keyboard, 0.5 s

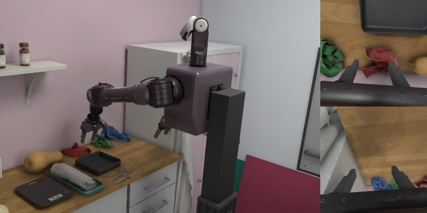R 47 704 1888, -38 87 32, -64 1 -77, 80. L -356 730 1812, -24 95 20, -64 0 -77, 65. Base. Camera 1708, 2 27 96, 100 -6 0

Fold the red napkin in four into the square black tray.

R> w1 L> d19 f41 w16 x17
